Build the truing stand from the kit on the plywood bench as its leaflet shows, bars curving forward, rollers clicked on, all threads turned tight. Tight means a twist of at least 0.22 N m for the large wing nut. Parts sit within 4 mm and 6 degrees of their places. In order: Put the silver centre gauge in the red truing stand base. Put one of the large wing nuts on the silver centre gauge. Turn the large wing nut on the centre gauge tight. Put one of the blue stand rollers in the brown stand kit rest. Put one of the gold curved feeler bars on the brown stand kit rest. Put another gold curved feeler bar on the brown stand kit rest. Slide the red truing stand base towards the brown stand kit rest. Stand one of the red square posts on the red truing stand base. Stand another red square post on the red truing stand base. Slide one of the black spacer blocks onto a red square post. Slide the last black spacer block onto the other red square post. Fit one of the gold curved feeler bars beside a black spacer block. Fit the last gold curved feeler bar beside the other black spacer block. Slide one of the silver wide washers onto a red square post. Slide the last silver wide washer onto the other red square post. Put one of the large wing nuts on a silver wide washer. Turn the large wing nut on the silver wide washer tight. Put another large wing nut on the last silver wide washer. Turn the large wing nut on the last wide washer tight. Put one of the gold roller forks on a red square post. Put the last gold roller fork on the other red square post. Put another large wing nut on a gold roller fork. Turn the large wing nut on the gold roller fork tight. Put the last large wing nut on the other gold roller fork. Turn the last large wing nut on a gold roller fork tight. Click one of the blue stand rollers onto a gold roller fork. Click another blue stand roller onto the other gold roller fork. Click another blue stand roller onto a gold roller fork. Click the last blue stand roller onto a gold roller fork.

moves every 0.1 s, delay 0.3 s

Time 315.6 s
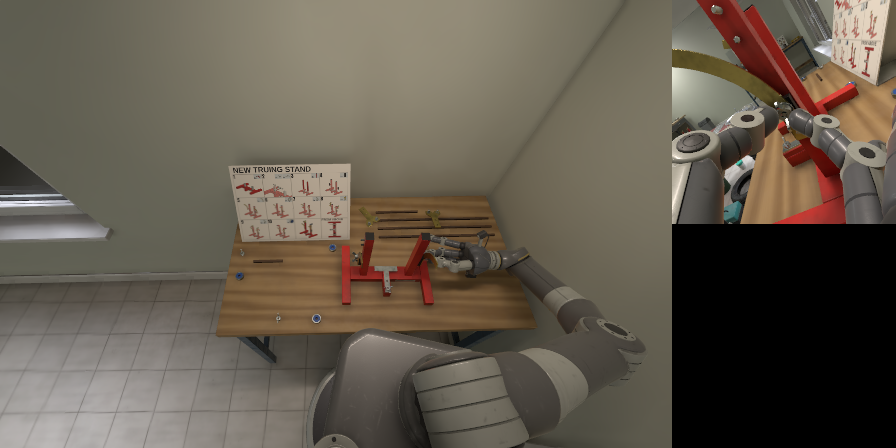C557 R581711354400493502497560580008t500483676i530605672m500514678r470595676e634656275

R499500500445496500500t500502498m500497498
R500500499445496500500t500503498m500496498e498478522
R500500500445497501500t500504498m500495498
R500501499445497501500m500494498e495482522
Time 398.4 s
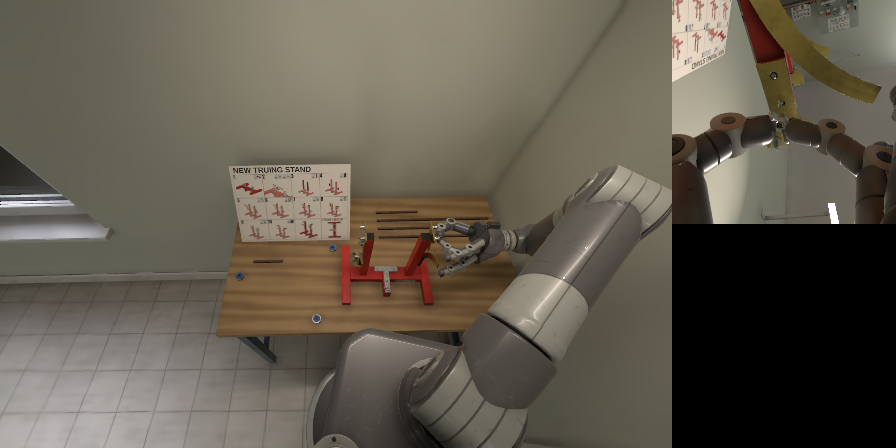C557 R577681354400500503497473404007t500481659i530599675m500511661r470600675e613594318

R495505499
R494501500
R494500500
R494500500
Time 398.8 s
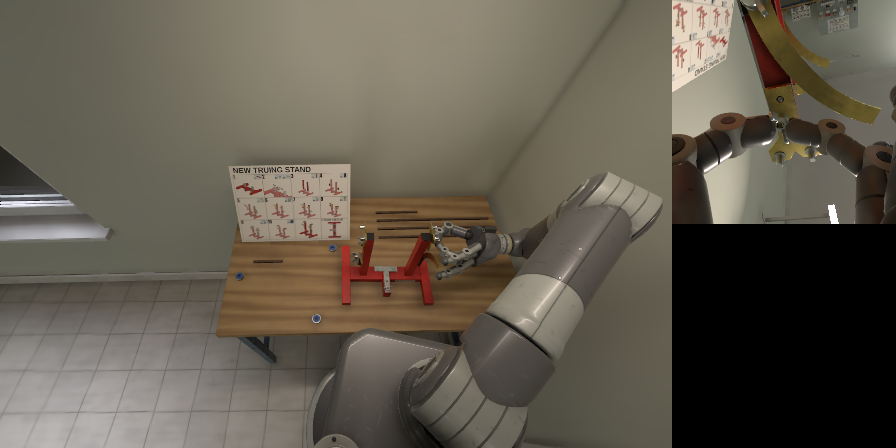C557 R576687354400500503497474404007t500481659i530599675m500511661r470600675e614599319

R495500500
hold
R502500500
R506500500
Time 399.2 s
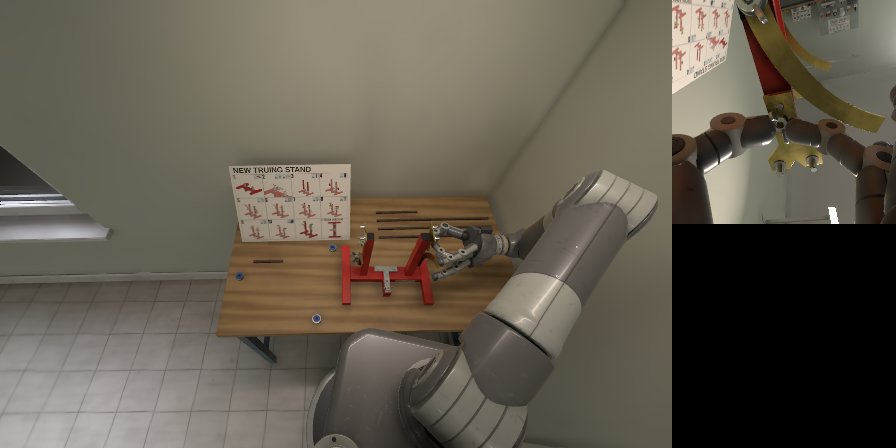C557 R574687354400500503497474404007t500481659i530599675m500511661r470600675e613599320

R508499499
R509498500
R506492501
R501486500
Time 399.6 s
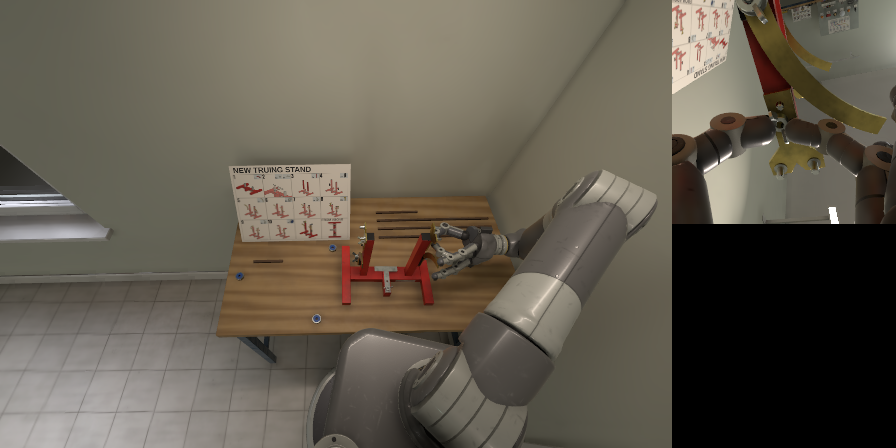C557 R575687354400500503497473404007t500481659i530599675m500511661r470600675e613599320

R499485500
R499489500
R499494500
hold
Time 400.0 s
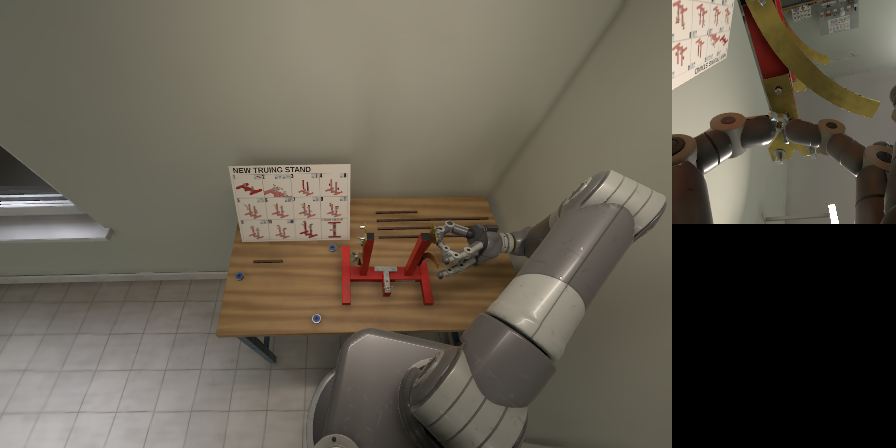C557 R577684354400500504497473404007t500481659i530599675m500511661r470600675e614597318

hold
hold
R500503499500500499500
R499505498500500498500
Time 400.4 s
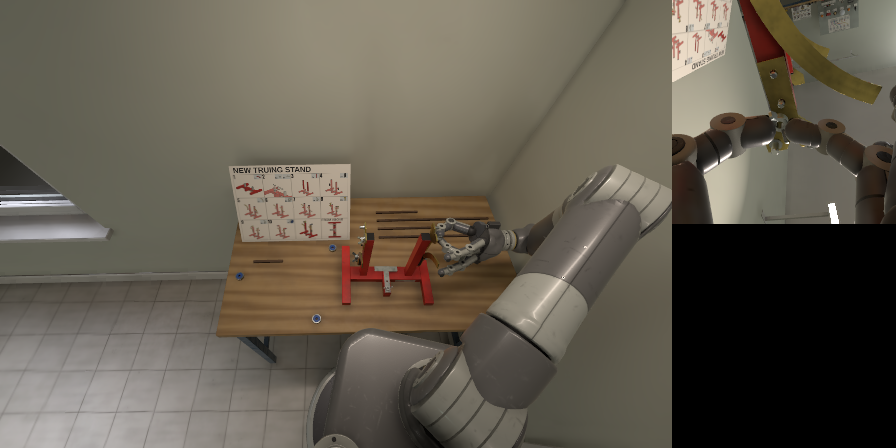C557 R577681354400500503497473404007t500481659i530599675m500511661r470600675e613594318

R499506498
R499505499500500499500
R499503499500500499500
hold
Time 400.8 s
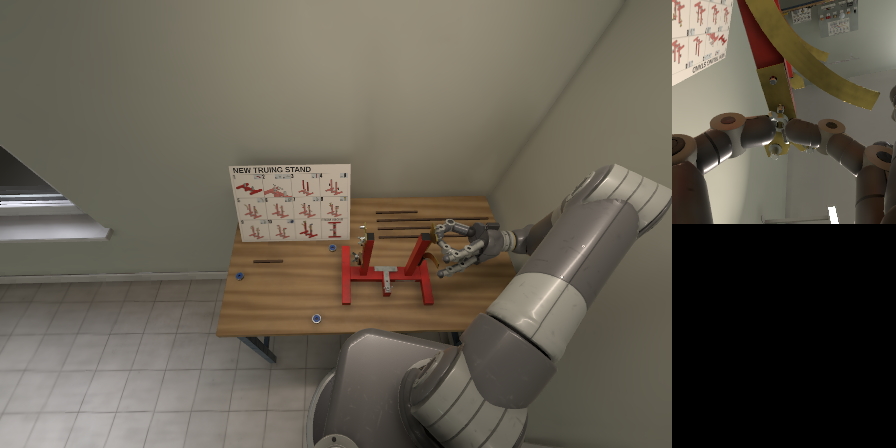C557 R576683353400502503496474404007t500481659i530599675m500511661r470600675e613594318

R498500500
R496500500
R495500500
R495500500
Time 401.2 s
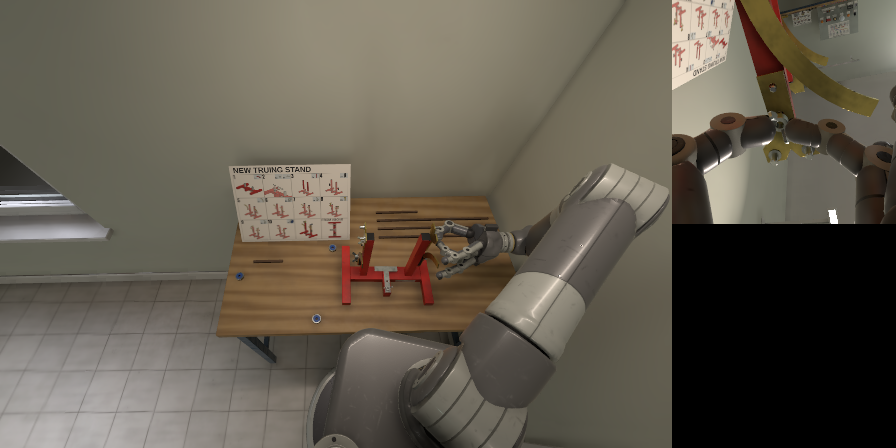C557 R576684353400503503496474404007t500481659i530599675m500511661r470600675e612594319

hold
R499500500
hold
hold
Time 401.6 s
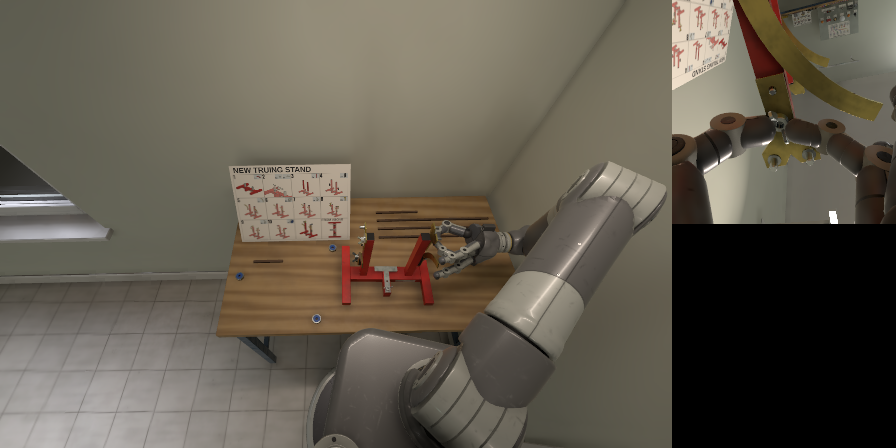C557 R574684353400503503496474404007t500481659i530599675m500511661r470600675e611594320

R500500500t500503498m500496498
Rt500501500m500499500
R501500500t500498500m500502500
R501500500t500497500m500503500
R502500500t500495500m500505500
R505500500t500495500i500513492m500509500r500512493
R512500500t500498499i500519488r500518488
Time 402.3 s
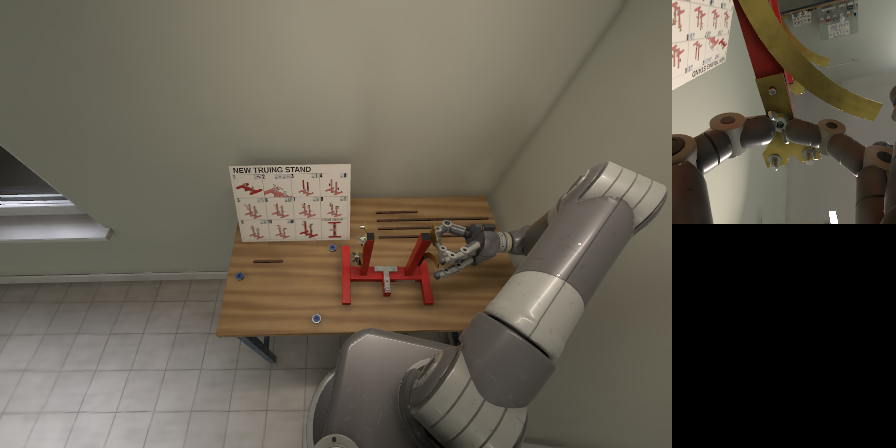C557 R574684353400503503496474404008t500480659i530599675m500512661r470600675e612594320

R518500499t500500499i500519487r500518488
R519499499i500512491r500513490
R517500500t500501500r500508493
R511500500i500505496r500505495
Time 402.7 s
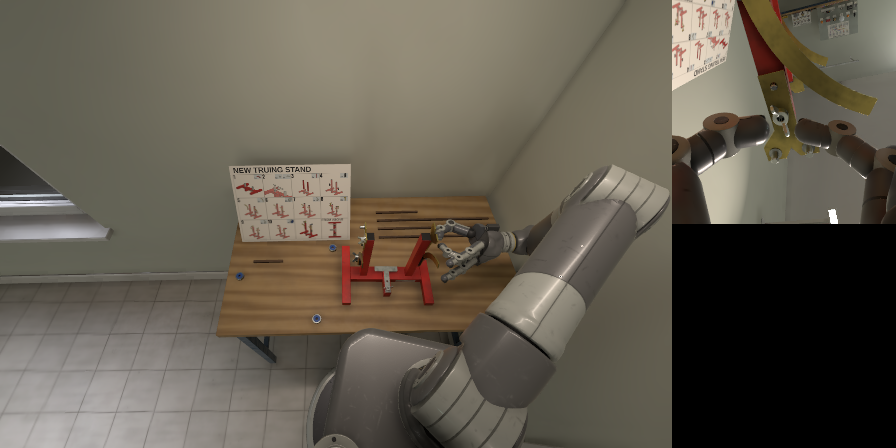C557 R578684353400503503496474404021t500476658i530613667m500520661r470613667e613595319

R507500500i500505496
Rm500500499
hold
Ri500502498
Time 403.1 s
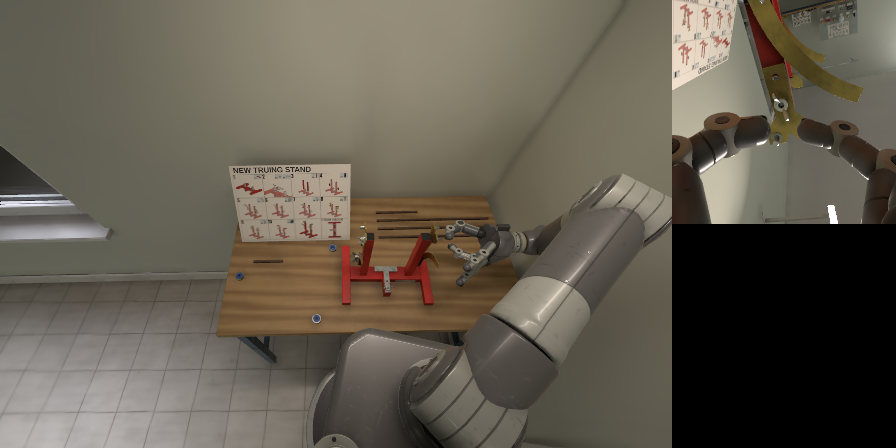C557 R584684353400503503496474404021t500477658i530622660m500521661r470623658e616597316

Rr500501500
Ri500503497
hold
hold
R499499500
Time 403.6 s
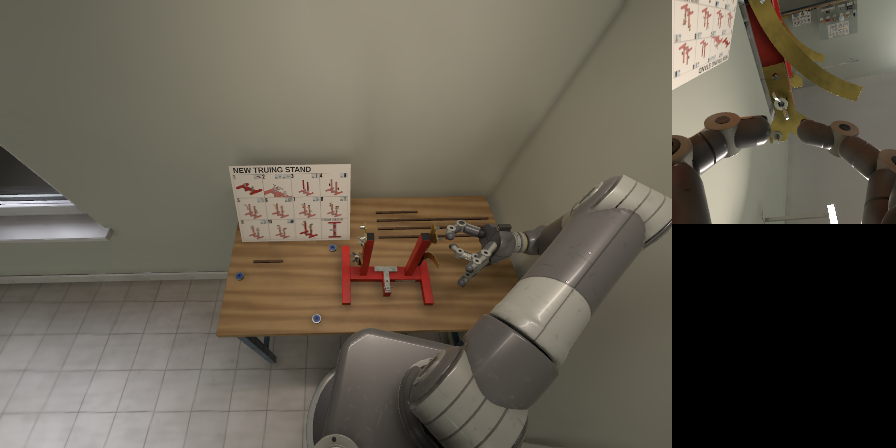C557 R585684353400503503496474404021t500477658i530622659m500521660r470625656e617597316

hold
hold
hold
Rt500508507m500494502
Rt500507507
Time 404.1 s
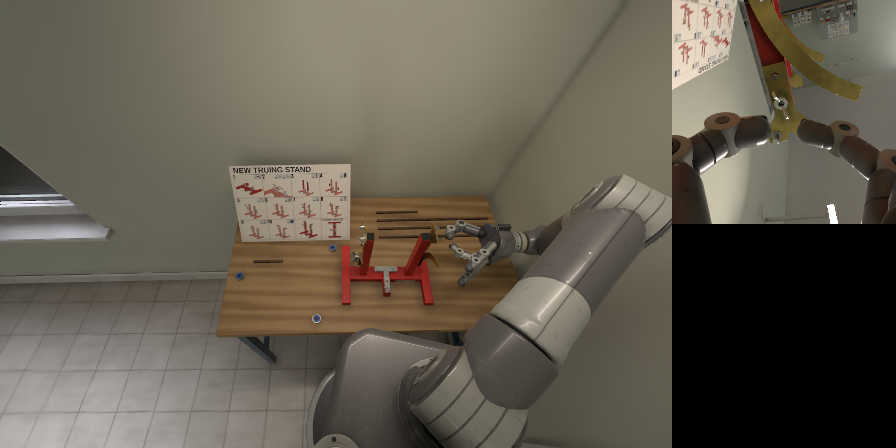C557 R585683353400503503496474404021t500477658i530622659m500521660r470625657e617597316

Rt500508506m500494502
Rt500512502m500494502
Rm500494502
Rt500507501m500494502
Rm500494501
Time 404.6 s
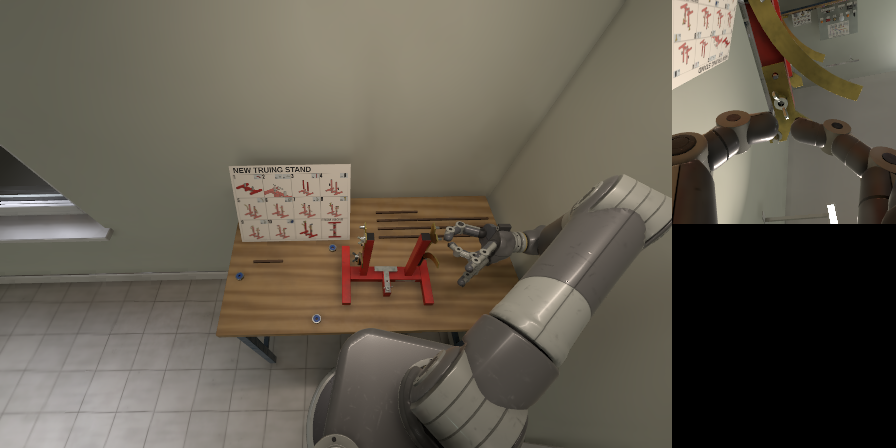C557 R585683353400503503496474404008t500484665i530622659m500515662r470625657e617597316

Rm500494501
Rt500501500m500493501
Rt500501500m500493501
Rt500502500m500495501
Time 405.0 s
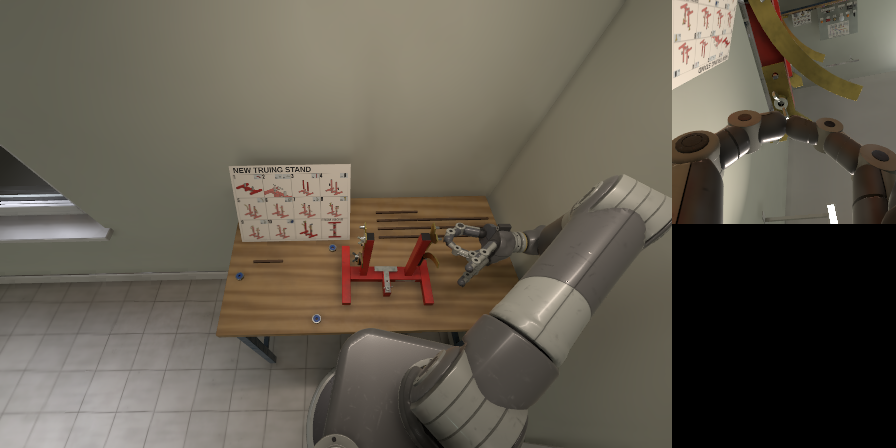C557 R585683353400503503496474404000t500491667i530622659m500510666r470625657e617597316

Rt500502500m500497502
R500500500504499499500t500502500m500498502
R499501501525498497500t500501501m500499503
R499502503547496495500t500499503m500500503
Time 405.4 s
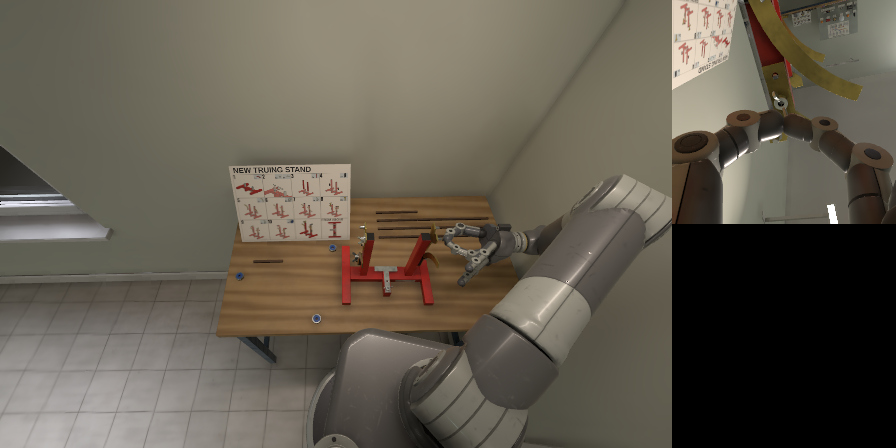C557 R585683353400503503496474404000t500489669i530622659m500508669r470625657e617597316

R499501502556496496500t500497504m500501503
R499500500557496498500t500496504m500503503e523503470
R498500499557496499500m500504503
R499500500557497500500m500504503
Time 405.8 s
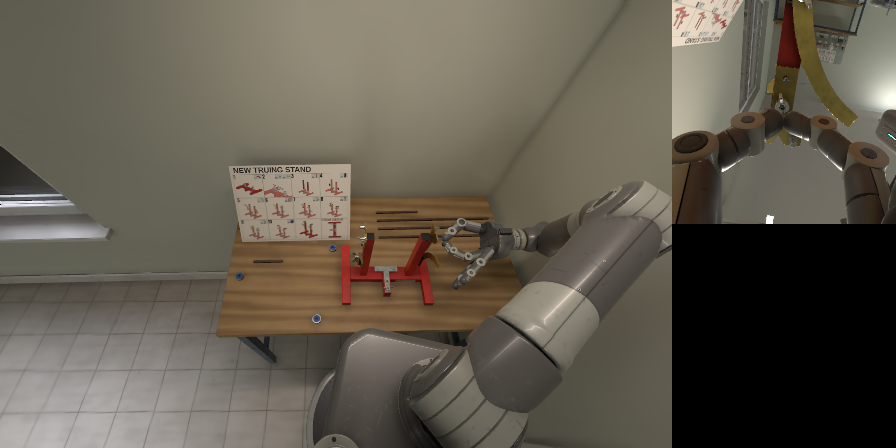C557 R584684354400507501500522402000t500487673i530622659m500509674r470625657e620596312

R498500500557497500500
R498500500557496499500
R498500500557496499500
R499500500557496500500e517523467
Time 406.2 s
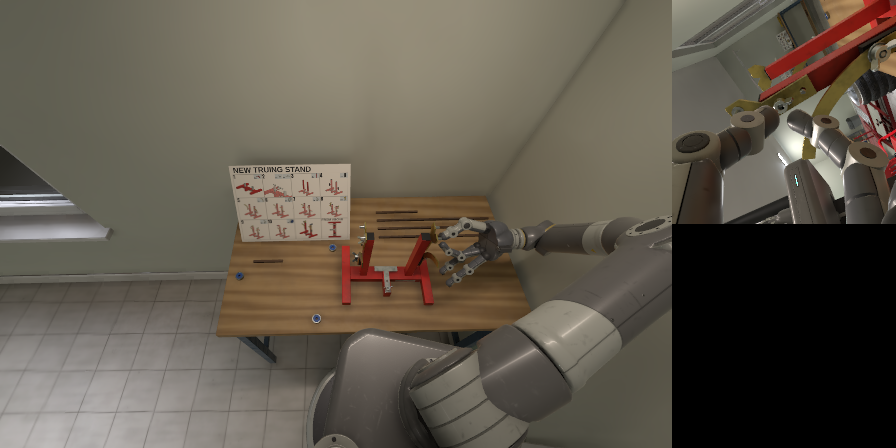C557 R583684354400507501505589455007t500484676i530622659m500514677r470625657e630600299

R499499500558496500500
R499499500558496500500
R498500500557496500500
R496500500553497500500
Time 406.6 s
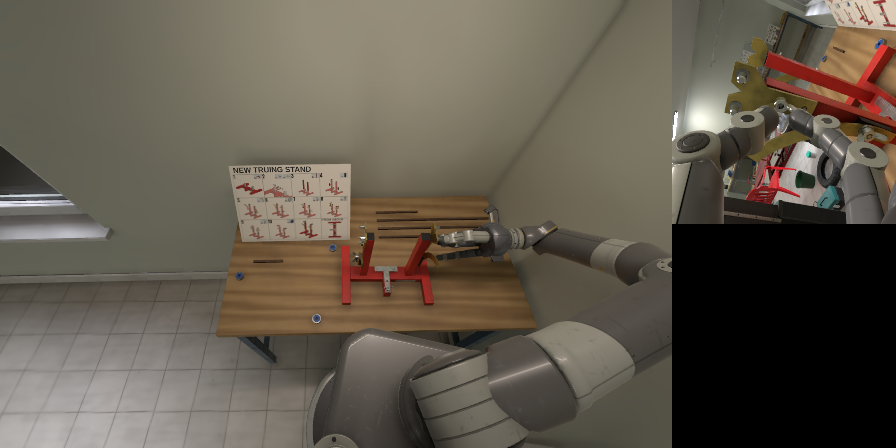C557 R583684354400507501507591541007t500483676i530622659m500514678r470625657e637608286

R491500500532498500500
R487500500507500500500
R489500500478502500500
R496500500456503500500e495477517
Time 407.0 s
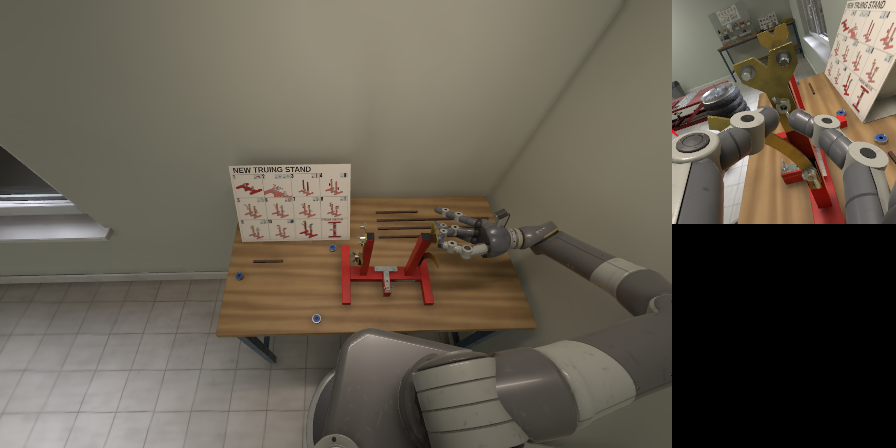C557 R581684354400507502504532595007t500483676i530622659m500514678r470625657e641620274

R500500500448503500500e492473522
R500500500447504500500
R499500500446504500500
R499500500446504500500m500498500
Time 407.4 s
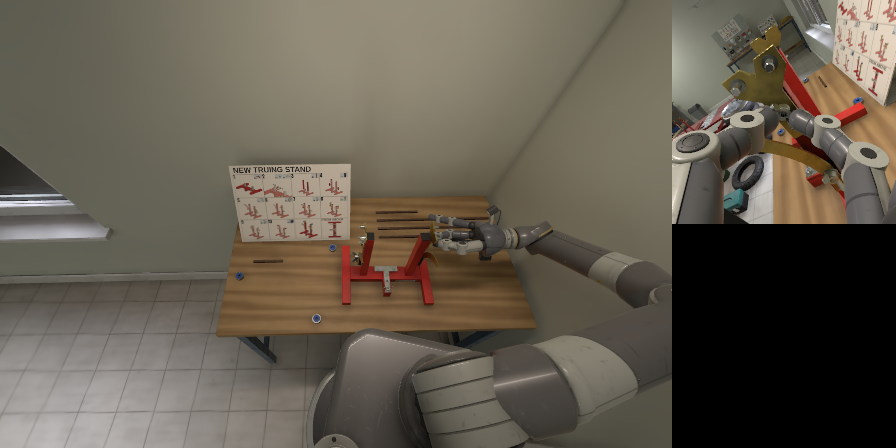C557 R578684354400507501506567574008t500483676i530622659m500515678r470625657e641616277

R499500500447504500500e485479526
R499501500447504501500t500502499m500497500
R499501500447504501500
R499500500447503500500
